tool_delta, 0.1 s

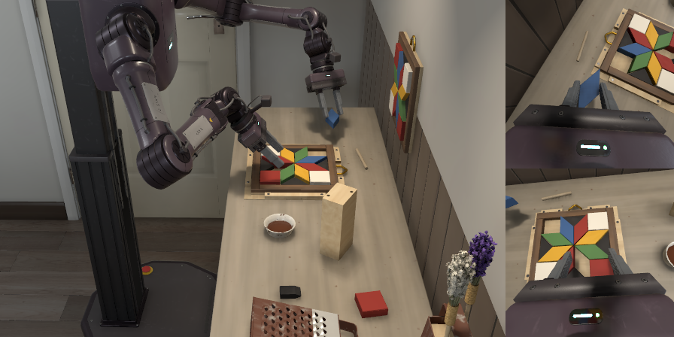R 52 859 1404, 66 75 -1, -2 0 -100, 70. L 222 852 1629, 20 80 -57, -94 0 -33, 37. Base. Camera 939, -1 54 84, 100 2 0

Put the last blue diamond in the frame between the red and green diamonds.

R501540500501500499500 L515522504492500510490 B500500500
